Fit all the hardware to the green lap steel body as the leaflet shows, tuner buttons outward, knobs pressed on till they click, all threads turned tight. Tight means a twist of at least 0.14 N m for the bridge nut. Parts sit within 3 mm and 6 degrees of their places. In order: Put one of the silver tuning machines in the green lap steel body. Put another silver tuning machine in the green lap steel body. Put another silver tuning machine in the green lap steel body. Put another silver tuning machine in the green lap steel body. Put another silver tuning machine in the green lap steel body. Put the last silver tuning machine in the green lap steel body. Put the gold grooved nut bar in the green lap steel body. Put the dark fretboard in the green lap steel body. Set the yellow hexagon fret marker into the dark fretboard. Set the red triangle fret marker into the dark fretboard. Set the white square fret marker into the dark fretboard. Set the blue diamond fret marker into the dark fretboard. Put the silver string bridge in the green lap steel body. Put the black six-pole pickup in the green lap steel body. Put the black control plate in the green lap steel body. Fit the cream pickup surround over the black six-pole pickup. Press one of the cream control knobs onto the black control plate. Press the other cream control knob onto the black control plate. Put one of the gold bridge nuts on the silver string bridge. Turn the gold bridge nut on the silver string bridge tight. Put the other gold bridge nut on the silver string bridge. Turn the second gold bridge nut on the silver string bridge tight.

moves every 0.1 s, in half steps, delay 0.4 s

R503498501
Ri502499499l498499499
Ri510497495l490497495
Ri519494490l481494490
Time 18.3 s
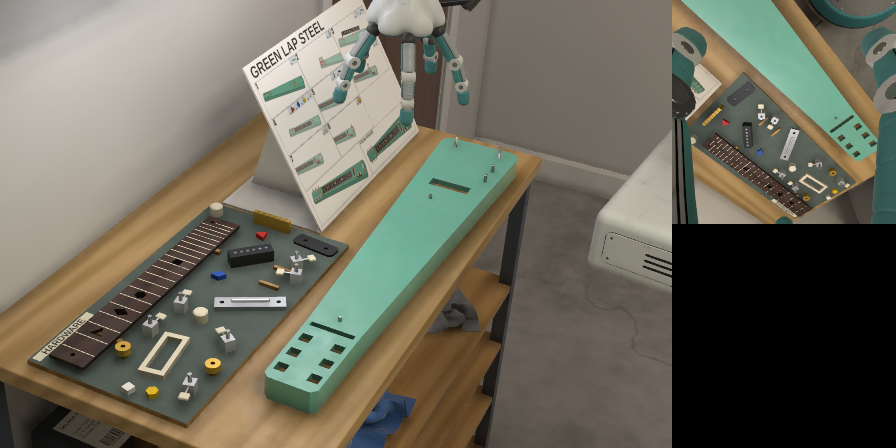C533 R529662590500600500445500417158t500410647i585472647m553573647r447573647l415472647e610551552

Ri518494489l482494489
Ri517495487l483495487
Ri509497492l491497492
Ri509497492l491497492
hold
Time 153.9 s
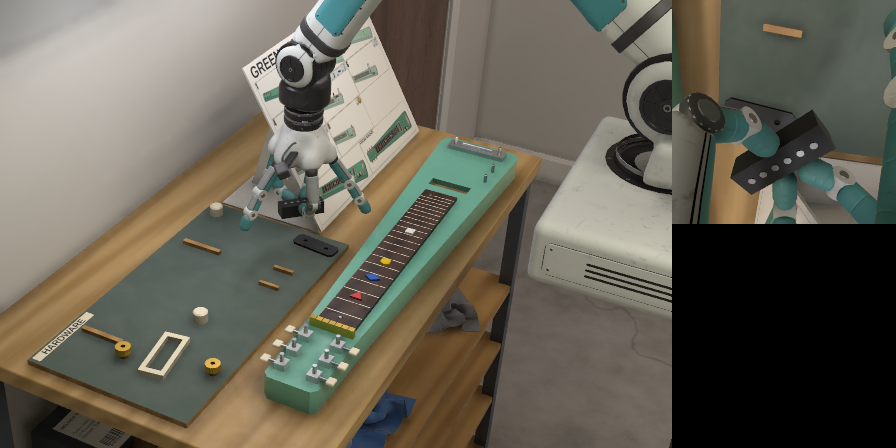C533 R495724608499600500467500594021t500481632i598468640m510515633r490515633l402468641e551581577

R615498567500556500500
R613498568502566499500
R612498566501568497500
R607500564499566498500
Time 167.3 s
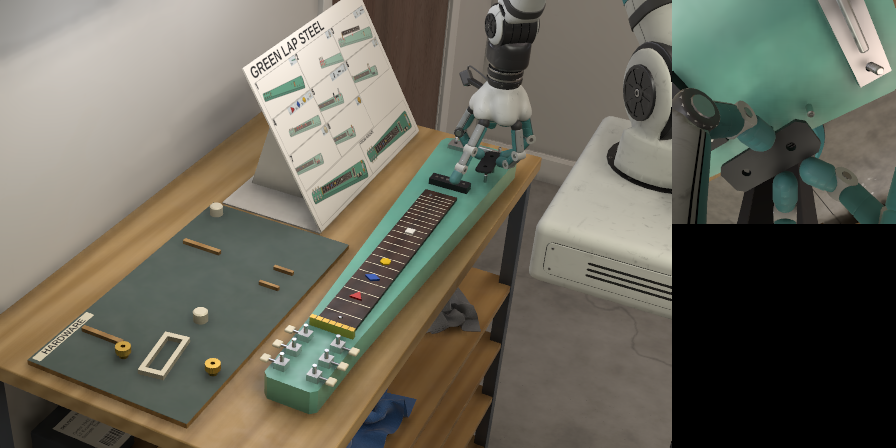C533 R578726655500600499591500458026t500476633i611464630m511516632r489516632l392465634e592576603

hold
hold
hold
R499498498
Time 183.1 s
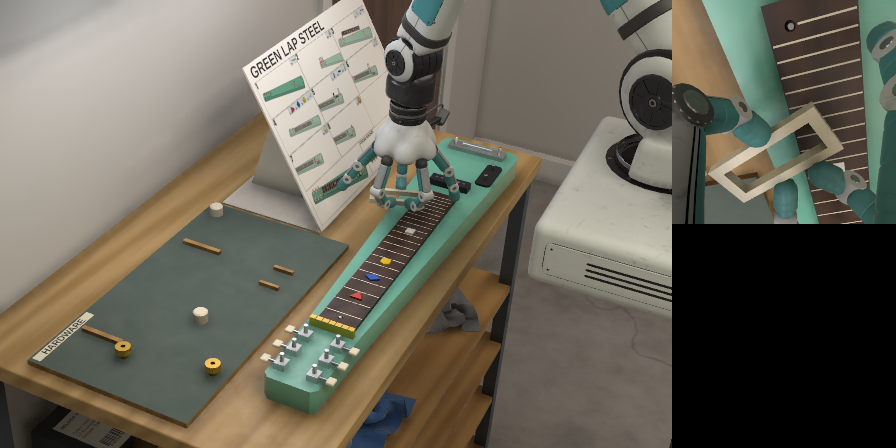C533 R538728624499600499488499401038t500472633i589471645m514522632r486522632l404468642e568574589

R532510530
R511516511502504499500
R501514497
hold
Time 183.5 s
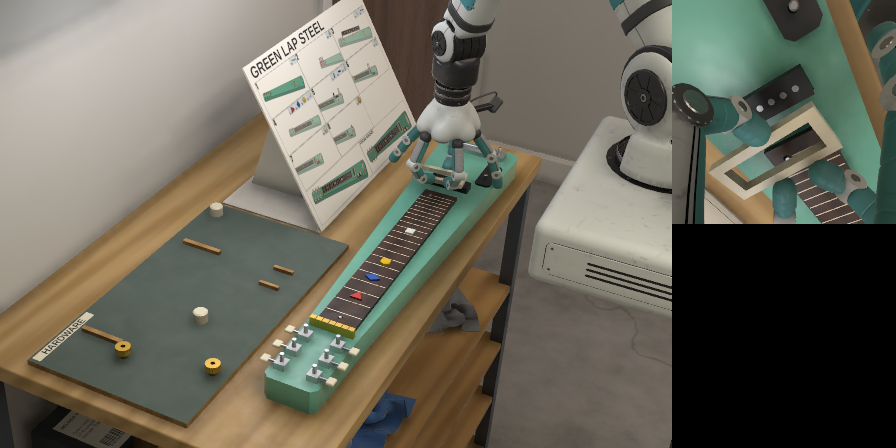C533 R556728642499600500461499408038t500472633i589471645m515522632r485522633l404468642e579576598

R501498497
hold
hold
Rt500510494m502491497r499492497
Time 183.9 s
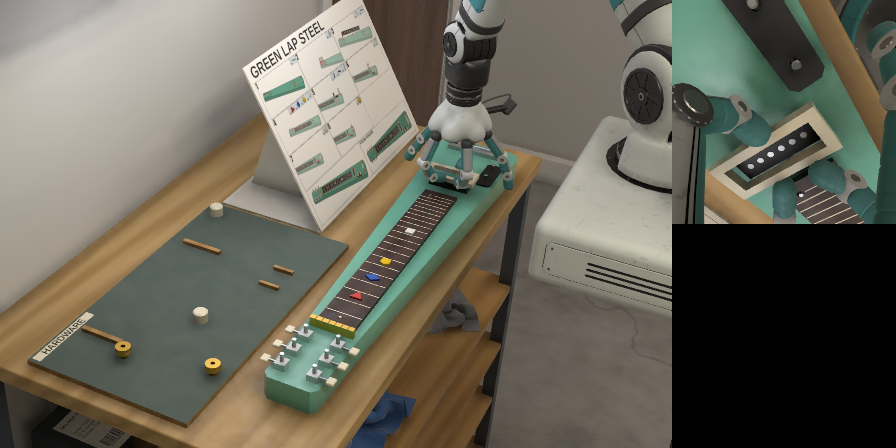C533 R560731646500600500455500411038t500472633i589471645m515522632r485522633l404468642e581579601

R501498497
R500500496
hold
hold
hold
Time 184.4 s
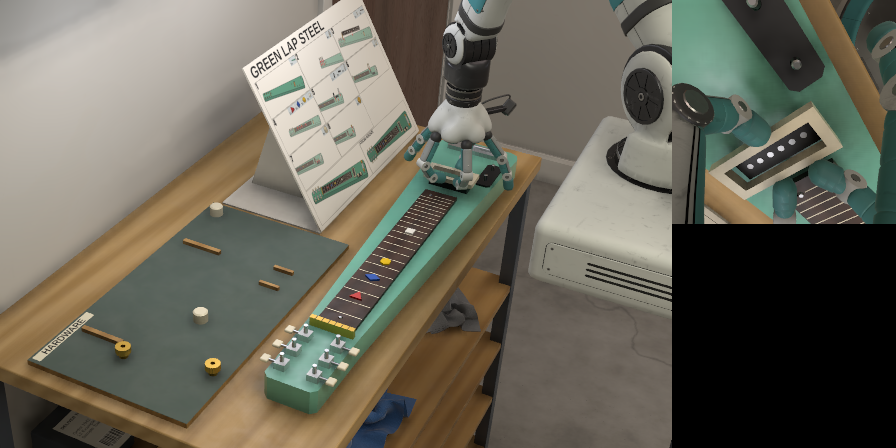C533 R560731646500600500455500411038t500472633i589471645m515522633r485522633l404468642e581579601

R502498499498500501500
R499498498494502502500
R499500498492502506500m499491495r499492496
R500502500492502506500
R502502499493502505500
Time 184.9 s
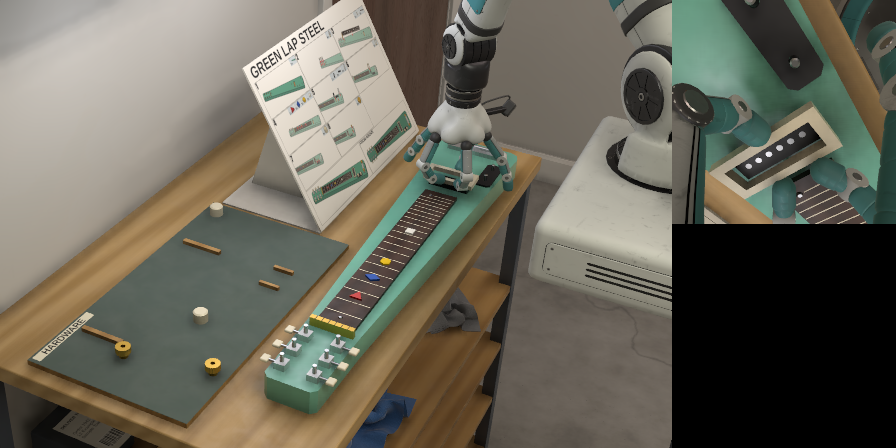C533 R560731646500600500455500411039t500472633i589471645m517521633r484522633l404468642e581579601

R499502498
R501502497
R502502499
R502504499
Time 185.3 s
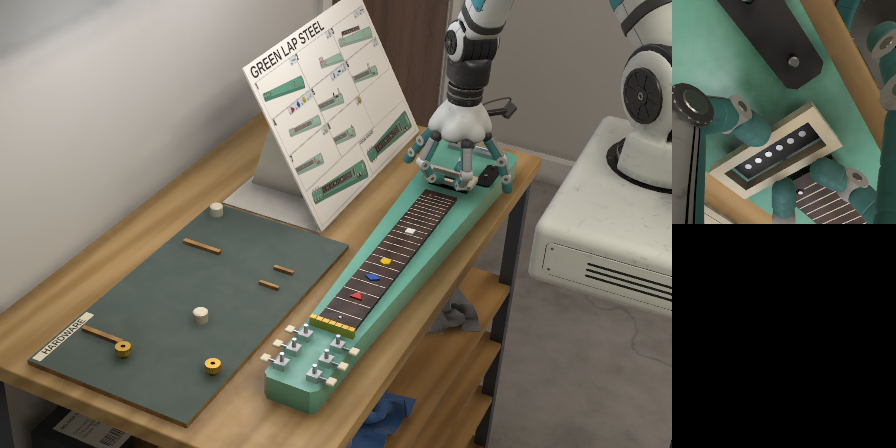C533 R560731646497600494454494411039t500472633i589471645m516521633r484522633l404468642e582580603

R501506497
R501506497
R502504499
R502504499
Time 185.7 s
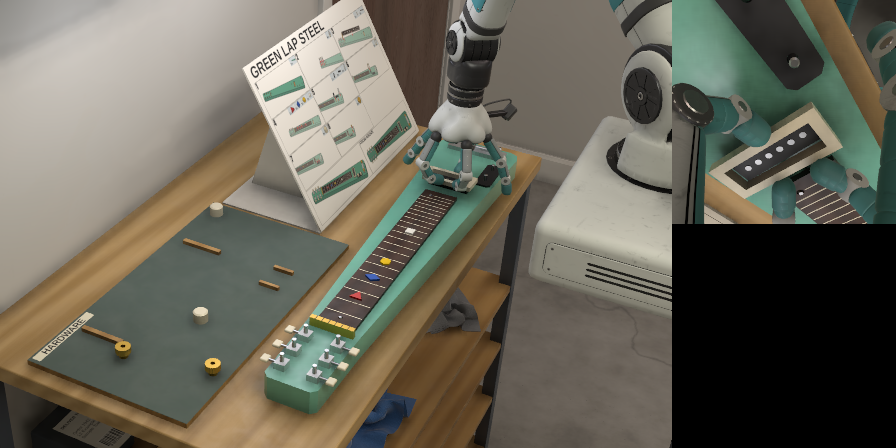C533 R560732646496600494454493412039t500472633i589471645m516522633r484522633l404468642e582581604

R501504497
R501504497
Rr501492496
hold
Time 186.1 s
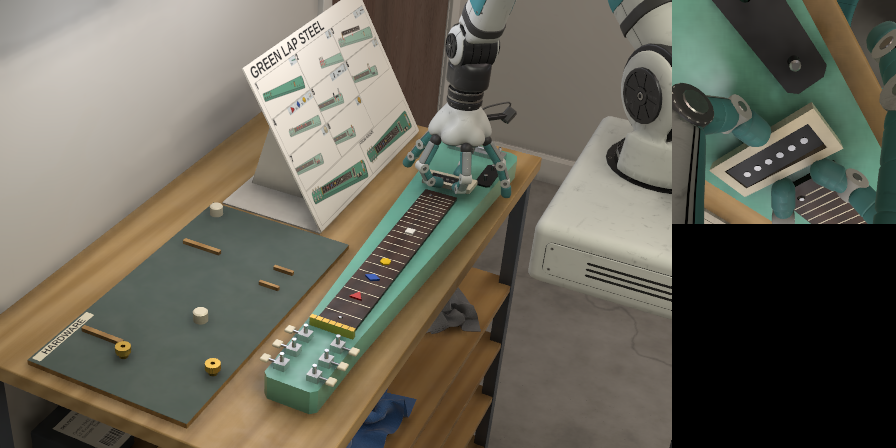C533 R560733646496600494454493412039t500472633i589471645m516522633r484522633l404468642e582582604

hold
Rt500505497m499496498r501496498
R502500499t500500499m499500500r500499500
Rt500499500m500501500r500501500
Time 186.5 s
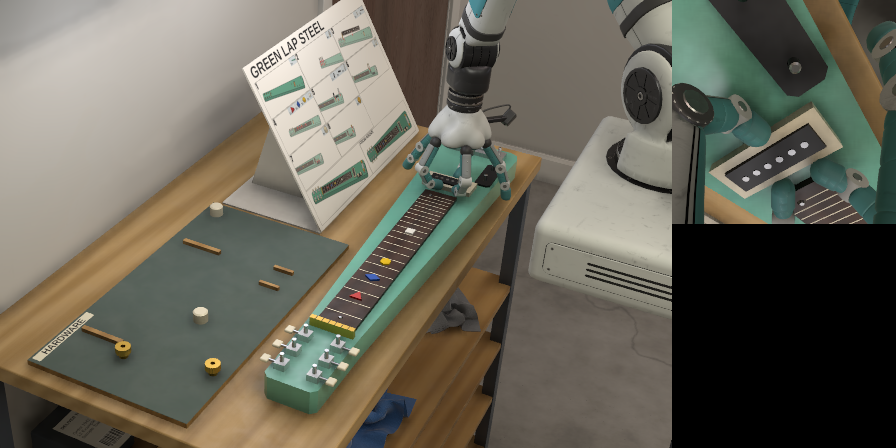C533 R560734645496600494454493412039t500472633i589471645m516522633r484522633l404468642e581582605

Rt500499500m501501500r499501500
Rt500499500r499501500
Rt500498500i502500499m502502500r498502500l499500499
R499496498i503499499l498499499
R499482498t500499500i509497495l493498495
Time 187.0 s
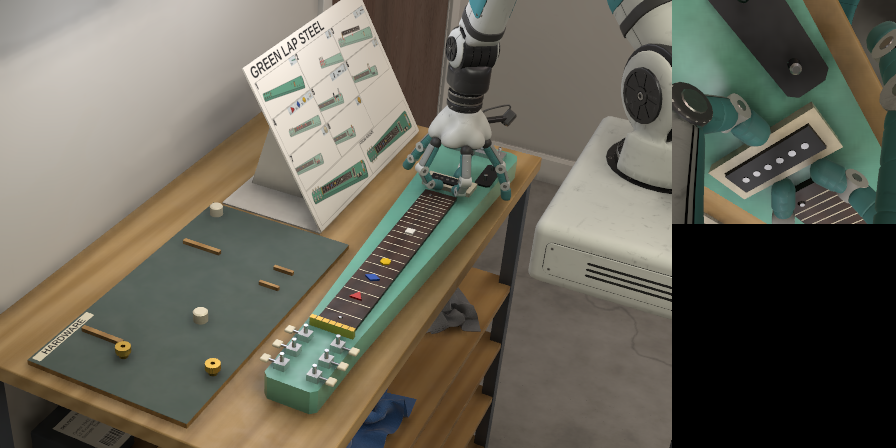C533 R560735646496600494454493412040t500471633i589471645m516522633r484522633l404468642e581582605

R502464499t500501500i512496493l491497493
R502446499i513496492r501500500l491498493
R501438497i514496491l490497492
R501448497i511497492l493498495
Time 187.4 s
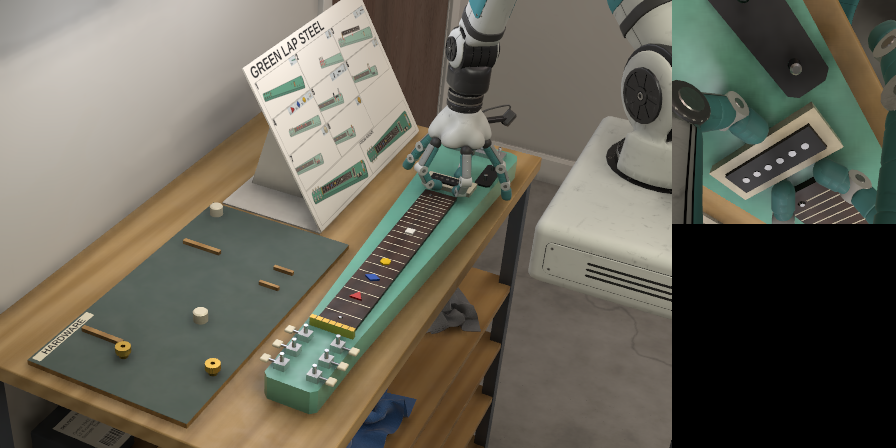C533 R559734646496600494454493412045t500469633i590471644m518524633r482524633l403468641e581582605

R501466497i507498494l496499497
R502484499l496499496
R502494499i503499497
Rl496499496
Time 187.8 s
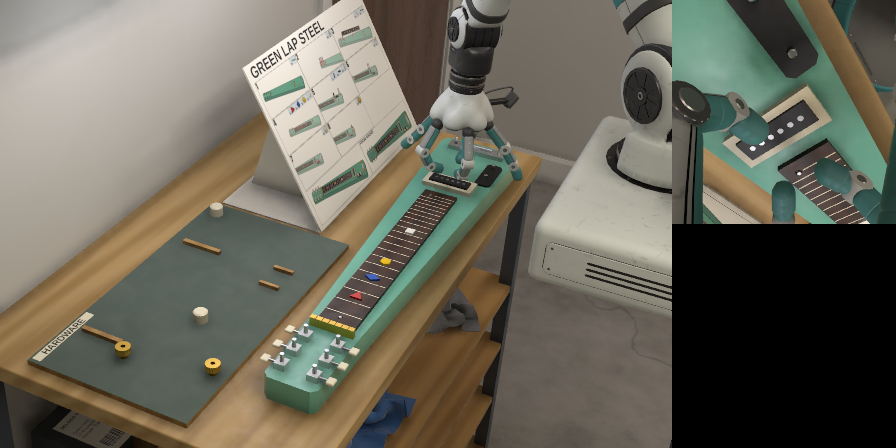C533 R559726646496600494454493412045t500470633i603466637m518524633r482524633l396466637e584576600

Rl498499498
Rl497499497
Rt500493505i499500500m504506505r496506505l501500500
Rt500477513i490503507m514521514r485521514l509503506
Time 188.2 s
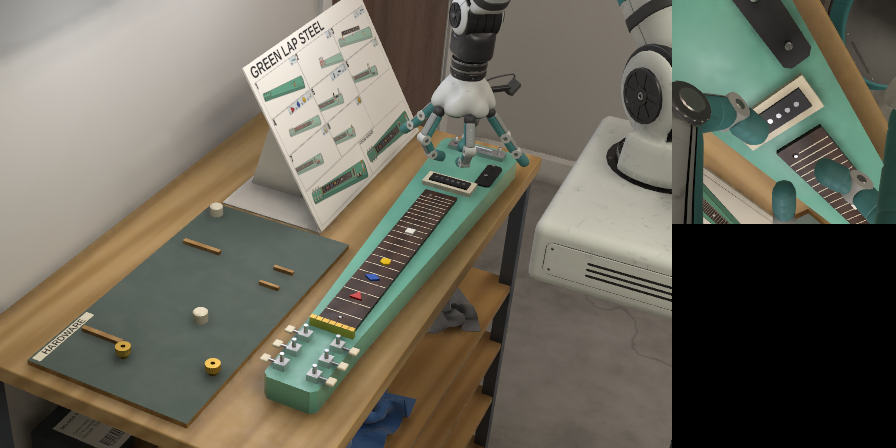C533 R560720646496600494454493412044t500470633i610465632m518524633r483524633l390465632e585573597

Rt500455515i481506512m524534515r475534515l517505511
Rt500455508i480506511m528539507r471539507l518506510
Rt500467500m519526500r481526500l512504505
Rt500483497i494502501m511515497r489515497
Rt500492498
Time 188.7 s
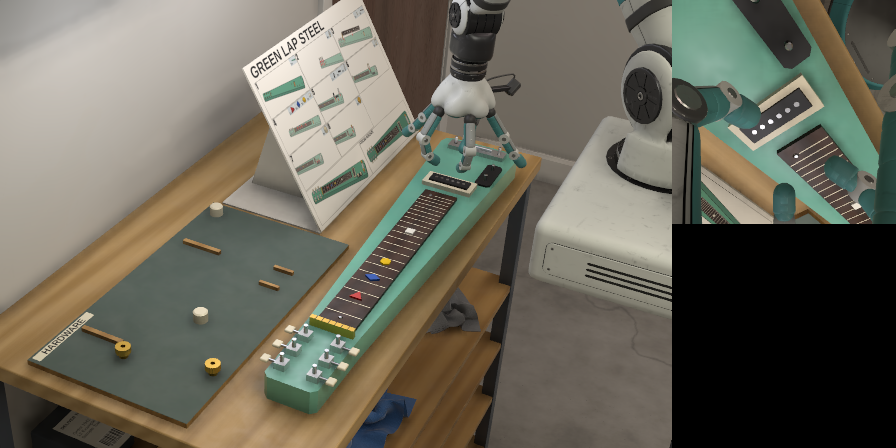C533 R560720646496600494454493412063t500461640i606466636m523532640r477532640l396466637e585573597

hold
hold
R485498485t500505500i498501500m499499500r501499500l501500500
R465498467t500509500i495502500m497496500r503496500l505501500
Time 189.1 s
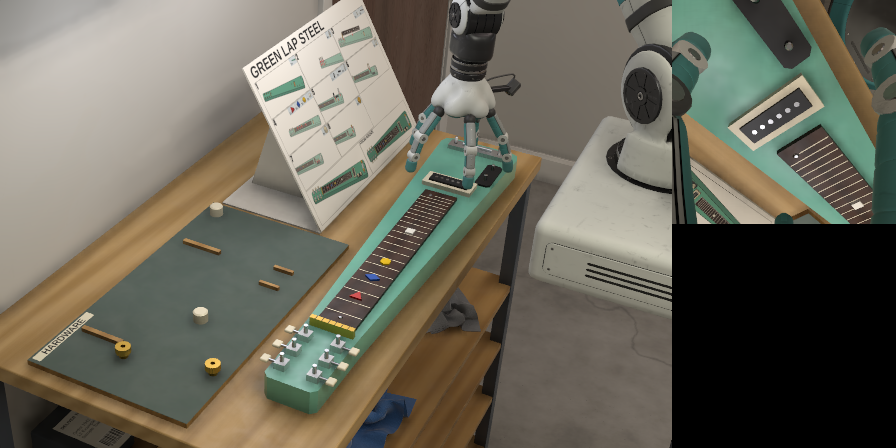C533 R560720646496600494454493412158t500412647i585472647m551571647r449571647l415472647e585573597

R444498448t500511500i492502500m495493500r505493500l508503500
R429498434t500510500i491503500m495492500r506492500l509503500
R416496422502500499500t500508500i491503500m494492500r506492500l509503500
R408496415t500506500i490503500m494492500r506492500l510503500
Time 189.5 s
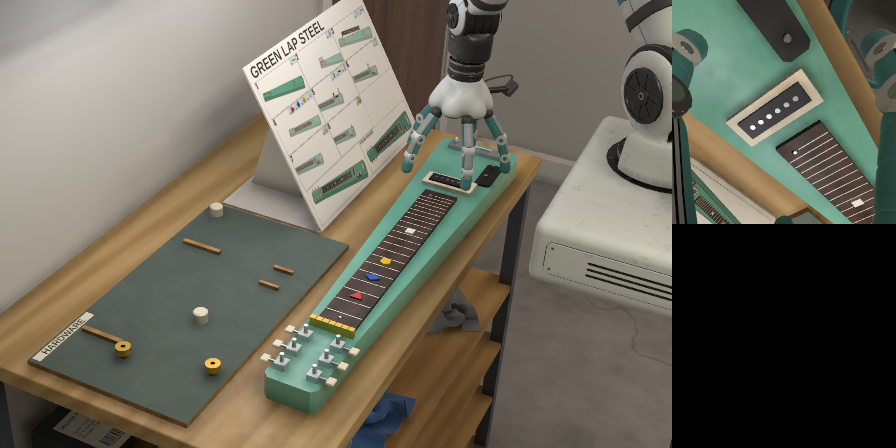C533 R557720644496600494454493412158t500413647i584473647m552571647r448571647l416473647e584573597

R405498412502500499500t500504500i490503500m494492500r506492500l510503500
R403500412502498499500t500504500i489503500m494491500r506491500l510503500
R403498412t500506500i489504500m494491500r506491500l510503500
R403498412500500500500t500507500i489504500m494491500r506491500l510504500
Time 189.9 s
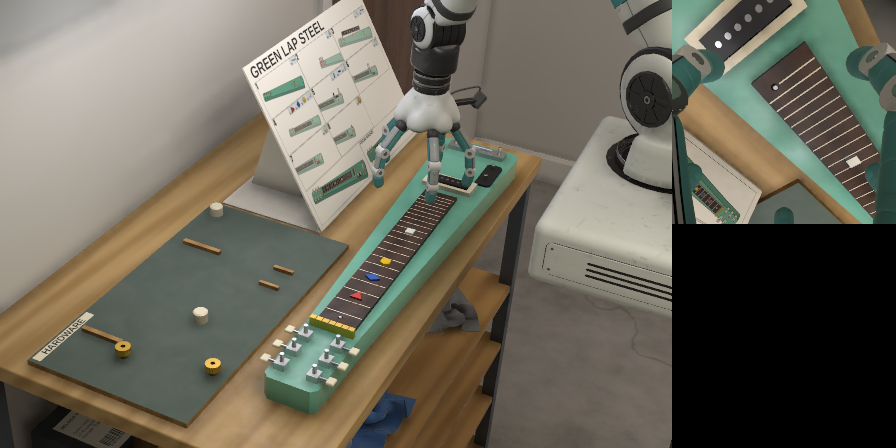C533 R541720629497600495454494412134t500426647i572477647m544561647r456561647l427476647e576571590

R406498414500500500500t500508500i490504500m494492500r506491500l511504500
R404498414t500508500i490503500m493491500r507491500l511504500
R404498414503500501500t500508500i489503500m493491500r507491500l511503500
R406498414t500508500i489503500m493491500r507491500l511503500
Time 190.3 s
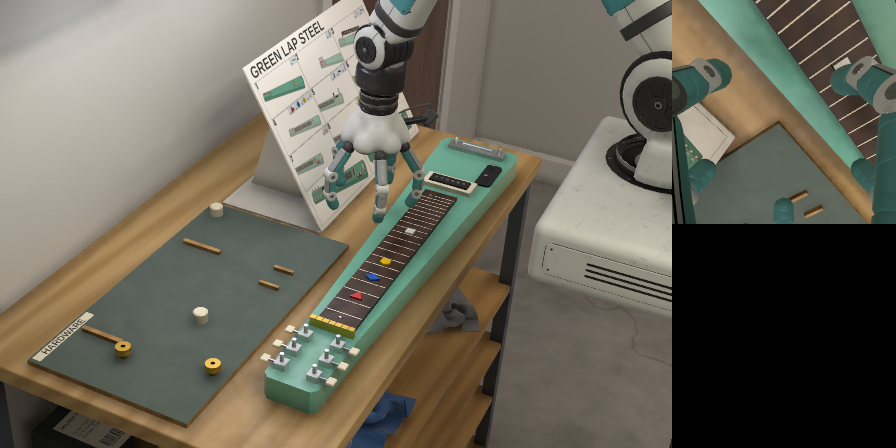C533 R520720611498600496454496411112t500433647i559481647m537550647r463550647l440480647e564571580

R406498414500498500500t500509500i489504500m493491500r507491500l511503500
R404498414500498500500t500510500i489504500m493490500r507491500l511504500
R404498414t500510500i489504500m493490500r507491500l511504500
R405500416502500499500t500510500i489504500m493490500r507490500l511504500
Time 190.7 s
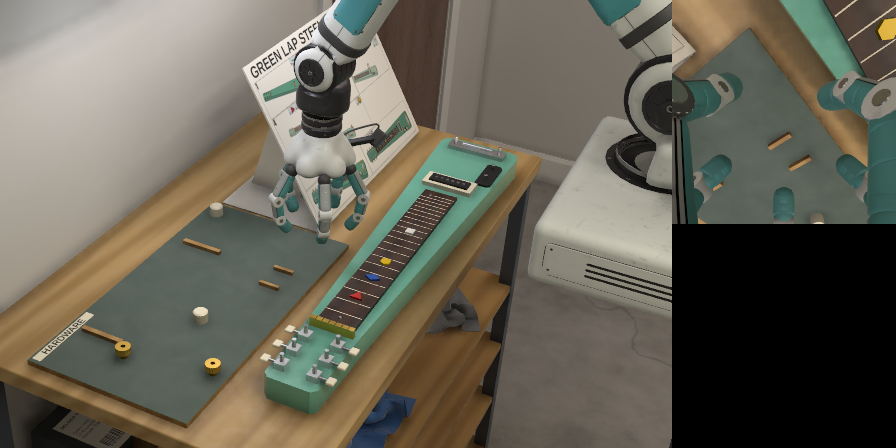C533 R499720592499600498454498411088t500443647i546485647m529540647r471540647l453485647e553573569

R407512417t500511500i489504500m493491500r507490500l511504500
R414528423t500511499m496494499r504494499l511504499
R438546444t500511500i494502499m496494499r504495499l506502499
R462556466501500502500t500511500i495501499r503496499l505501499
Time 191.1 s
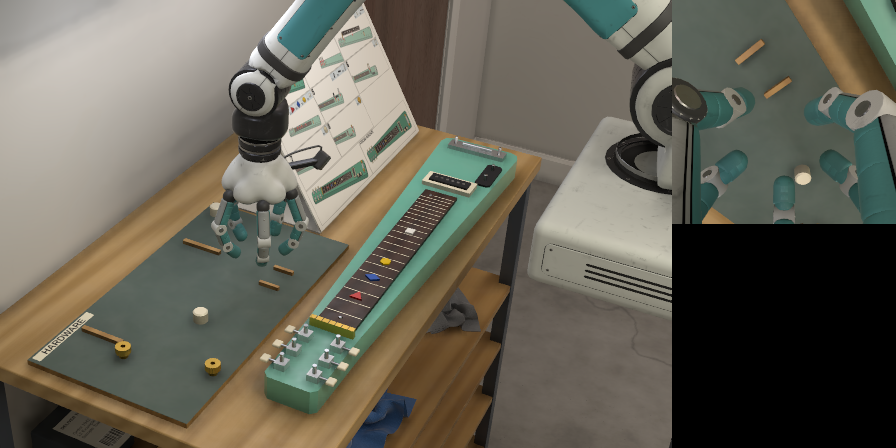C533 R477720573500600499455499411061t500455647i533489647m521529647r479529647l466489647e544579558

R486548486i499500500m499499500r501499500l501500500
R498530496t500502499i493502498m496494498r504494498l507502498
R503512501t500501500i499500500m499499500r501499500l501500500
R503502501t500502500
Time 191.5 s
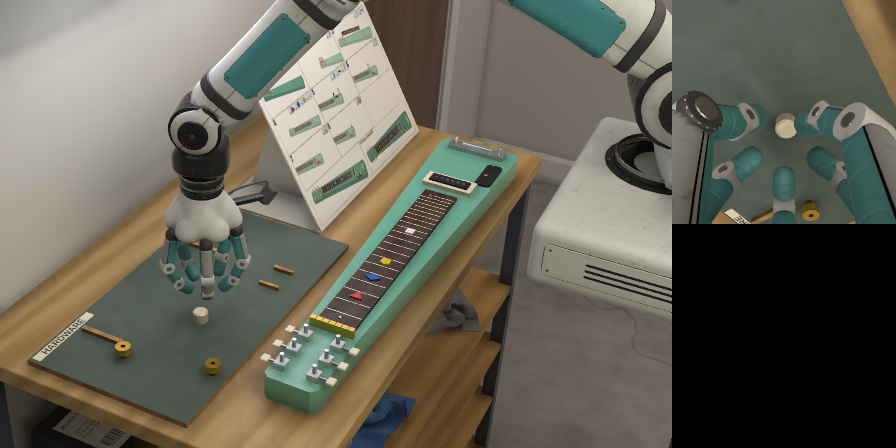C533 R461728559501600500455500411039t500469647i524493647m515520647r485521647l476493647e533591550

Rt500505499i495501498m497496498r503496498l504501498
Rt500501500i501500500m501501500r499501500l499500500
Rt500501500i499500500m500499500r500499500l501500500
Rt500500501i503499502m502503502r498502502l497499502
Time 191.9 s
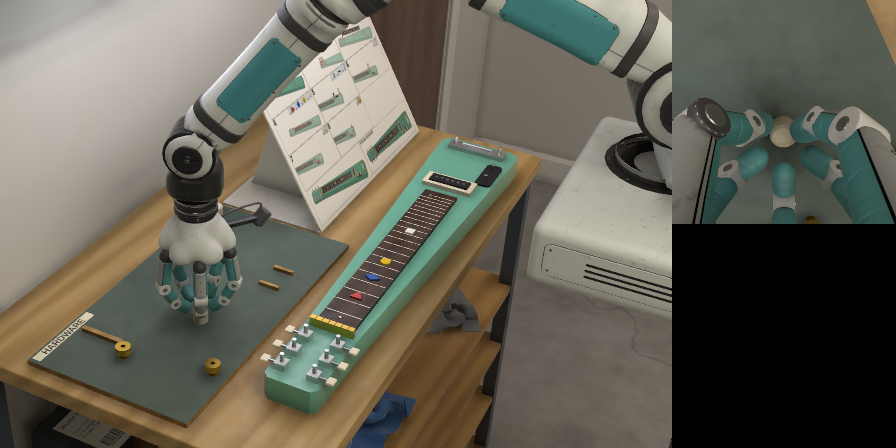C533 R460734558500600500455500411030t500474646i520494646m512517646r488517646l480494646e530597549

R503498503i502499501m501502501r499502501
R504498505
Ri501500500
R503496501
hold
